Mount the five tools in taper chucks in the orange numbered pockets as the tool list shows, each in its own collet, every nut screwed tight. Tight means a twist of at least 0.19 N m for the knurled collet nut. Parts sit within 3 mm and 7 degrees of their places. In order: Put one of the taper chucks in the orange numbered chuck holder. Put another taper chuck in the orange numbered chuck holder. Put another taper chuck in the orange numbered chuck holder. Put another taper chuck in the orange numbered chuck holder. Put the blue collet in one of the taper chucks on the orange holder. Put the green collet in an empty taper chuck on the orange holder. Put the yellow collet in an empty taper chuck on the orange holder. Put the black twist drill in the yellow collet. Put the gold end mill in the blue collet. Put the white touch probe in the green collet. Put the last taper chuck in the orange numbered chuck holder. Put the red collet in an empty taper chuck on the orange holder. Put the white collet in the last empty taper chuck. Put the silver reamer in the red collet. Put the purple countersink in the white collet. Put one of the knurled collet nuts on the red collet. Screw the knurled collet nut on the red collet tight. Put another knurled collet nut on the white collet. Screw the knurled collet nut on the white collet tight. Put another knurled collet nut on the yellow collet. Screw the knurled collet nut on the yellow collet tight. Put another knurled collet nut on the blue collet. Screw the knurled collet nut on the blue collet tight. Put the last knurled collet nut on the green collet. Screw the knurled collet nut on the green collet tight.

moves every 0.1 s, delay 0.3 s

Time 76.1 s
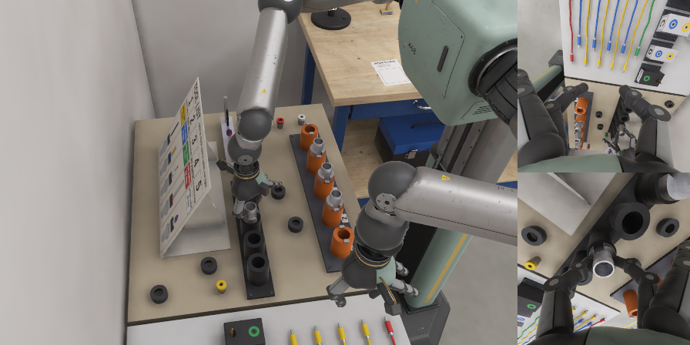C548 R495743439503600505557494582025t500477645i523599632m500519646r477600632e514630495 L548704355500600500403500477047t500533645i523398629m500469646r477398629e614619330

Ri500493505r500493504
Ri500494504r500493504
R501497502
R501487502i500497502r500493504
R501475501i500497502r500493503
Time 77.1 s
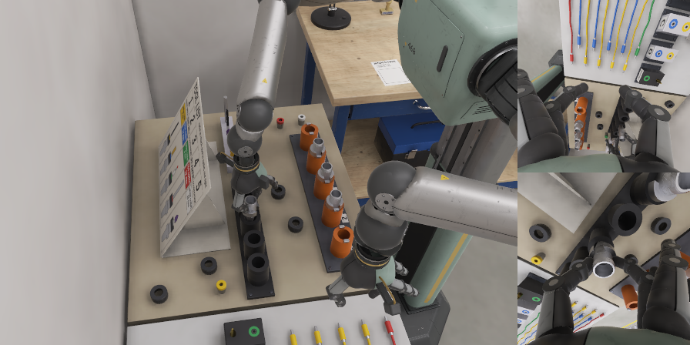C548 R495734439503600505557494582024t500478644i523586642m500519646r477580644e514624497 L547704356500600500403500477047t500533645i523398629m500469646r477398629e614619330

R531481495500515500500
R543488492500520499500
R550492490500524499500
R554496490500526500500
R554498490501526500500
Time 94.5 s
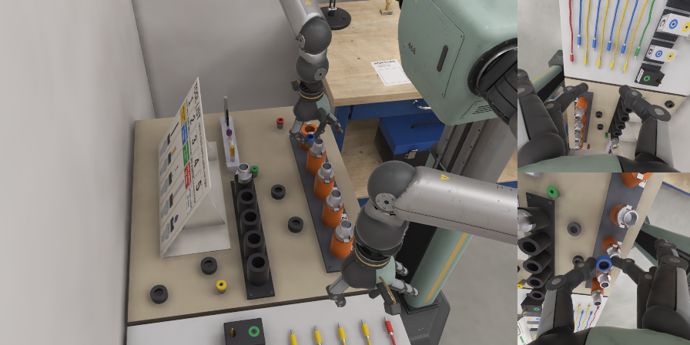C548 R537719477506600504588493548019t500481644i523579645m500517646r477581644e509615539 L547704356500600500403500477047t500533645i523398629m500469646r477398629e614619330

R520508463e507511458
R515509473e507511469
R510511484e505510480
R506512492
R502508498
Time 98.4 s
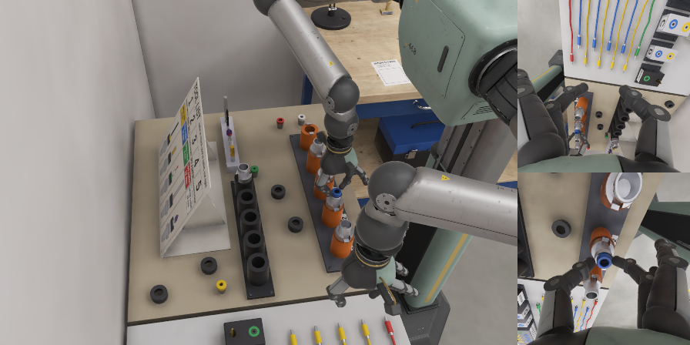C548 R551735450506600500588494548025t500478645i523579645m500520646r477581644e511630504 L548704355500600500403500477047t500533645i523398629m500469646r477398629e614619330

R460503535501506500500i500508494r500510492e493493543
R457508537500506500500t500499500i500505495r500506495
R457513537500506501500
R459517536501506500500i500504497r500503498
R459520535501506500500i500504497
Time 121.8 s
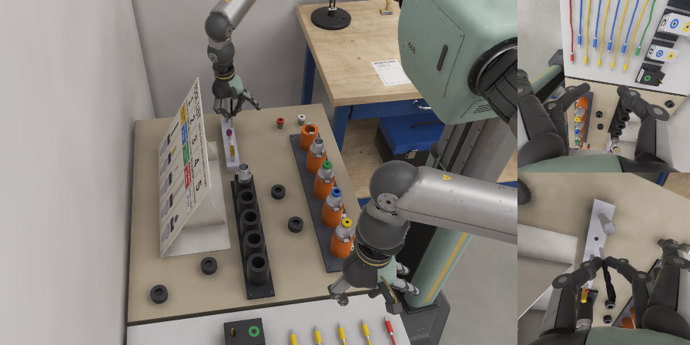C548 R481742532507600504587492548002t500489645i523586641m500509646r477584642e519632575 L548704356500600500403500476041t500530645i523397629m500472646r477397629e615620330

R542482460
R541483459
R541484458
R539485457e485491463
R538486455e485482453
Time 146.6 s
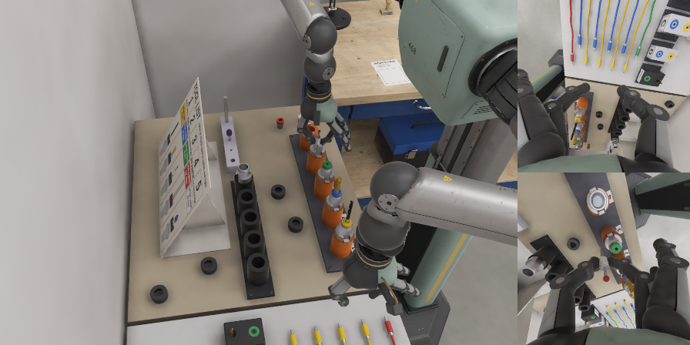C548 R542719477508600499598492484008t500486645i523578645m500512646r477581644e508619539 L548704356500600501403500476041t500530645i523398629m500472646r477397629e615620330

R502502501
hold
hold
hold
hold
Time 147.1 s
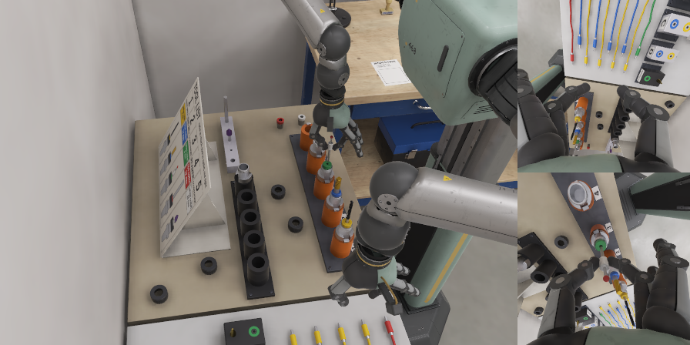C548 R548721474508600499598492484008t500486645i523578645m500512646r477578645e508620532 L548704356500600501403500476041t500530645i523398629m500472646r477397629e615620330

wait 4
R501500502
hold
hold
hold
R500500501
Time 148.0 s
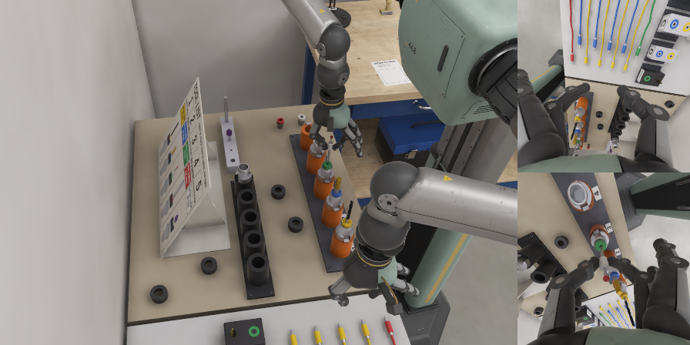C548 R548721474508600499598492484008t500486645i523578645m500512646r477578645e508620532 L548704356500600501403500476041t500530645i523398629m500472646r477397629e615620330

R501502501499500501500
R501503501
R501504501
R501504501
R501503501
R501503501
R501504501
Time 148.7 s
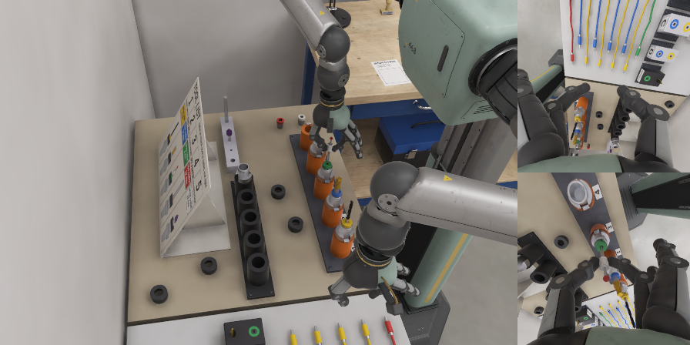C548 R548722474508600499598492485008t500486645i523578645m500512646r477578645e508621532 L548704356500600501403500476041t500530645i523398629m500472646r477397629e615620330

R501504501
R501504502
R501505502
R501505501
R501504501
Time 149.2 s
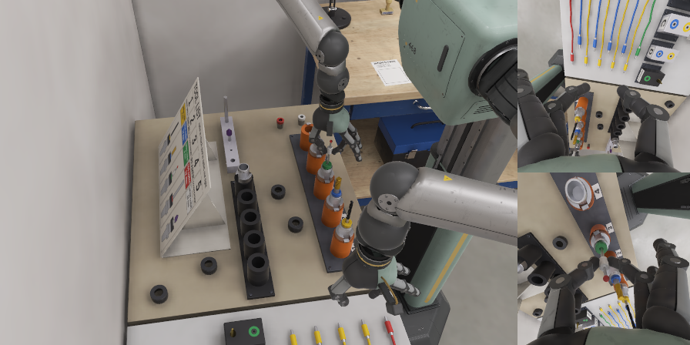C548 R548725474508600499599492485008t500486645i523578645m500512646r477578645e507623531 L548704356500600501403500476041t500530645i523398629m500472646r477397629e615620330

R501504501
R501505501
R501505501
R501504501
R501504502
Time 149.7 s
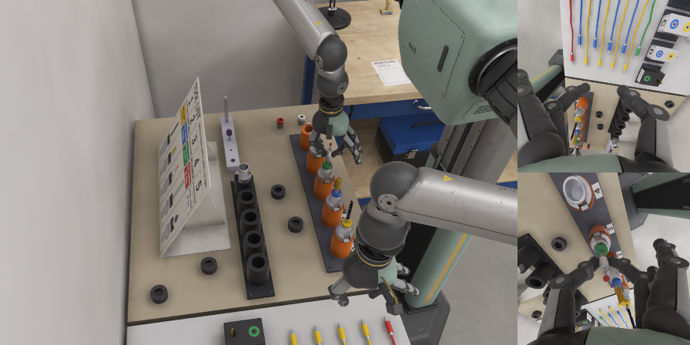C548 R548727474508600499599492485008t500486645i523578645m500512646r477578645e507626531 L548704356500600501403500476041t500530645i523398629m500472646r477397629e615620330

R501505502
R501505501
R501503501
hold
hold
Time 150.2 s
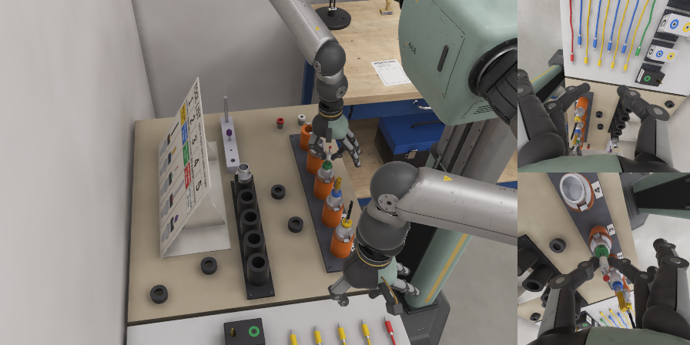C548 R548730474508600499599492485008t500486645i523578645m500512646r477578645e507628530 L548704356500600501403500476041t500530645i523398629m500472646r477397629e615620330

hold
Rt500507497m500490496
Rt500501500m500499500
Rt500499500m500501500
Rt500499500
R501499501t500499500m500500499
R501497501t500499500m500500499
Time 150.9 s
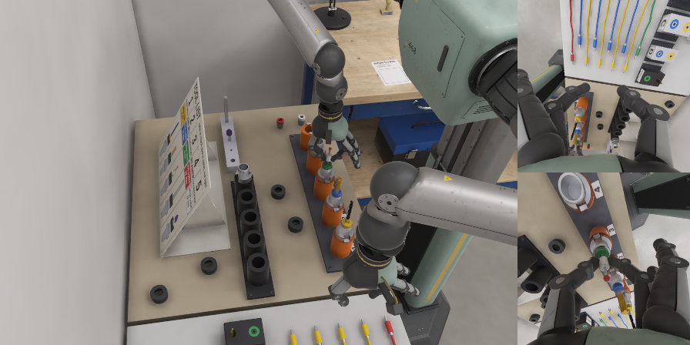C548 R548731474508600499599492485010t500486645i523578645m500513646r477578645e507629530 L548704356500600501403500476041t500530645i523398629m500472646r477397629e615620330

R501491502t500495500i500502499m500504500r500502499
R501483502t500490499i500513493m500510500r500513493
R500475501t500492499i500519489m500509500r500519489
R500472501t500495500i500519488r500519488
R501477502i500512491m500502500r500512491e503480503
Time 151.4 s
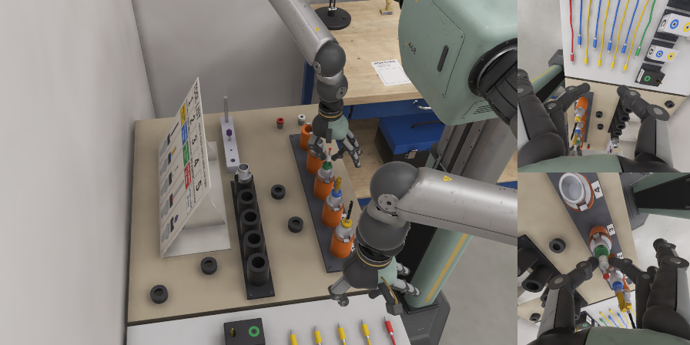C548 R548730474508600499599492485014t500483645i523578645m500515646r477578645e507628530 L548704356500600501403500476041t500530645i523398629m500472646r477397629e615620330

R501484502i500507494r500508494
R501492501i500505496r500505496
hold
hold
B500500499
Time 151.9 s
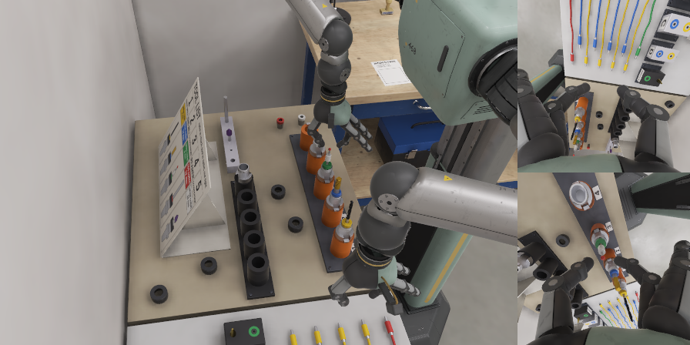C548 R548718474507600498599492485030t500476645i523599632m500523646r477599632e508618533 L548704356500600501403500476041t500530645i523398629m500472646r477397629e615620330

B503499491
B507497477
R499500502 B511496461
B515494448
B518492438
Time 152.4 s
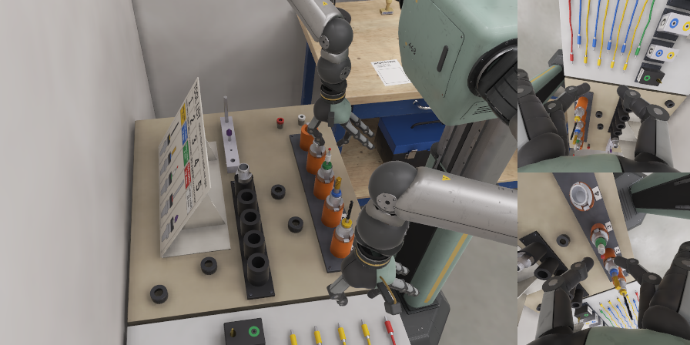C548 R548717475507600499598492483030t500475645i523602629m500523646r477602630e508618534 L547704356500600501403500477041t500530645i523398629m500472646r477397629e613620330

B520491433
B520492433
B518493437
B515494446
B511495459
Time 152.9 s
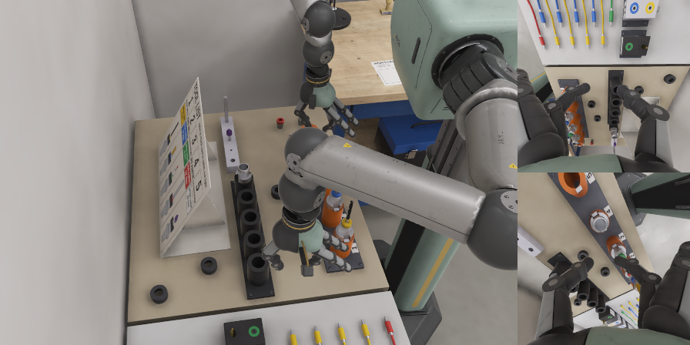C548 R540717492507600497593492464030t500475645i523602629m500523646r477602630e513618559 L514704377500600501400500497041t500530645i523398629m500472646r477397629e574620338

B507497474
hold
hold
hold
hold
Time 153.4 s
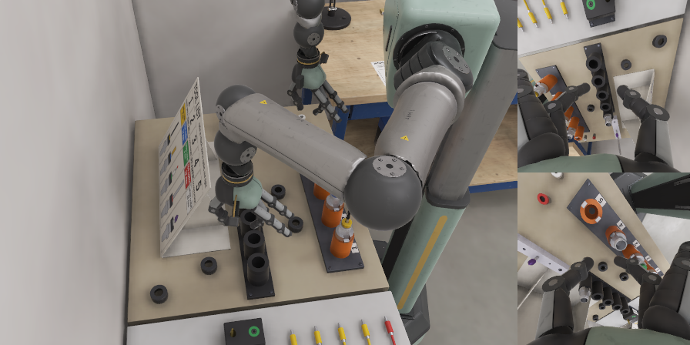C548 R536717509507600495585492448030t500475645i523602629m500523646r477602630e522617578 L490704400500600500401500515041t500530645i523398629m500472646r477397629e543620350

hold
hold
hold
hold
hold
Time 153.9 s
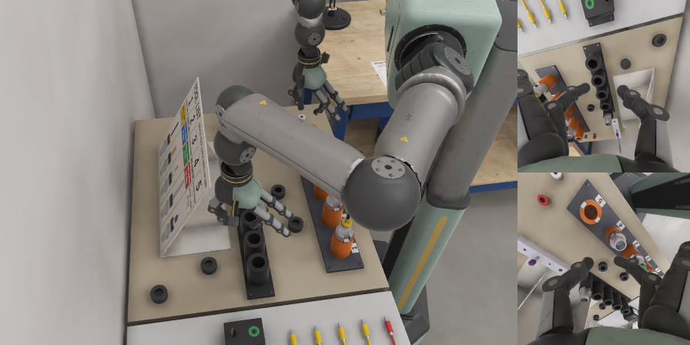C548 R536717509506600496585492448030t500475645i523602629m500523646r477602630e522618579 L491704400500600501401500516041t500530645i523398629m500472646r477397629e542620350

R500494506500499500500 L504503510500503500500t500503500m500498500
R499490513500498500500 L506508522499506500500
R497491520500498501500 L509512536499509500500
R496494526500497501500 L511516545499512499500
R494494536500495501500 L511519550498513499500m500499500e461492529
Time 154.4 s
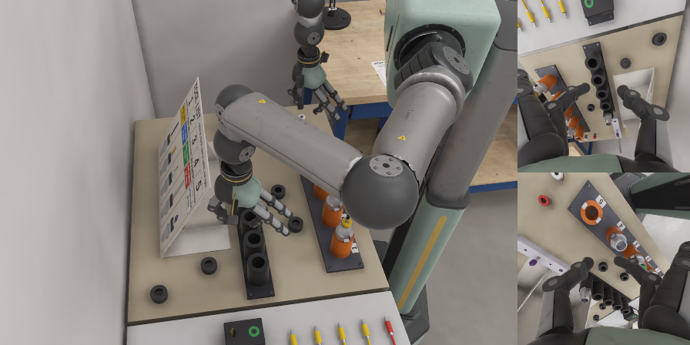C548 R536716509507600496585492448030t500475645i523602629m500523646r477602630e522617580 L491705401500600501402500517041t500530645i523398629m500471646r477397629e541620351

R491493546501494501500 L509520552499514499500e458493536
R490493553501493501500 L507520552499514499500e457497543
R490492555501492502500 L504520552499514500500
R490492555501492502500 L501519552499514500500
R490492556501492502500e546493533 L498520552499514500500
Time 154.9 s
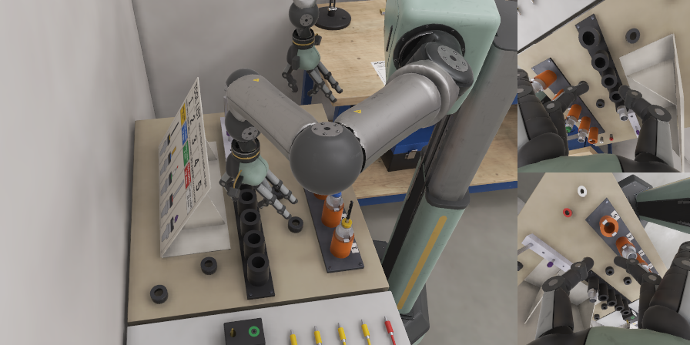C548 R532712526505600497589494455030t500475645i523602629m500523646r477602630e533614596 L495714425502600497408503538045t500532645i523398629m500470646r477397629e523617365

R489491556501492502500e545490526 L495520551499514500500
R488491556501492502500e543499523 L494520549499514500500
R489492556502492502500e539506520 L493518544500512500500
R490492554502492502500e535506516 L493514537500510500500
R491492548501493501500 L495510526500507501500
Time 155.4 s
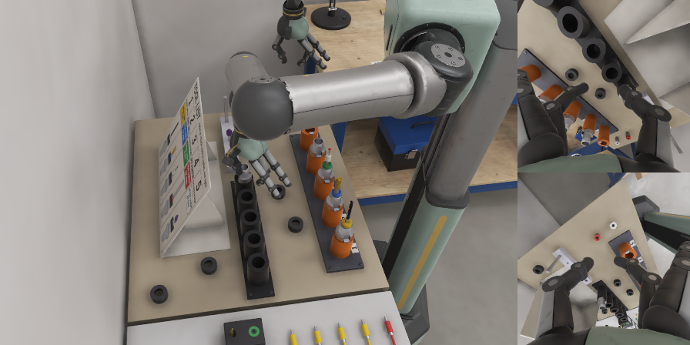C548 R526708557503600498595497469030t500475645i523602629m500523646r477602630e559611617 L495726454502600494421505562046t500532645i523398629m500469646r477397629e503620394

R492493540501494501500 L497506516500505501500
R494494528502495501500 L498502506
R496496516
R499497506501499501500 L501500498
R500498501
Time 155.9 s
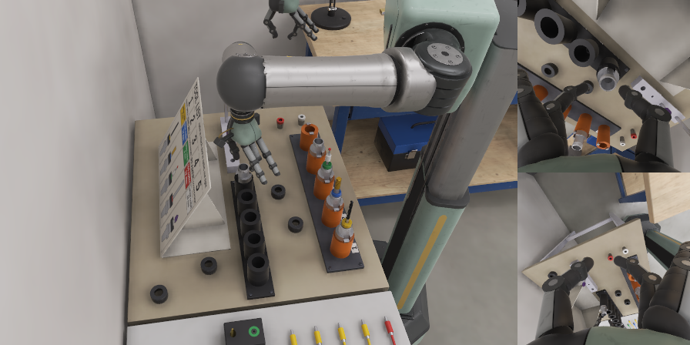C548 R521704586501600499598499482030t500475645i523602629m500523646r477602630e578615626 L492733473500600492433506574046t500532645i523398629m500469646r477397629e496624414

hold
hold
hold
R501499498
hold
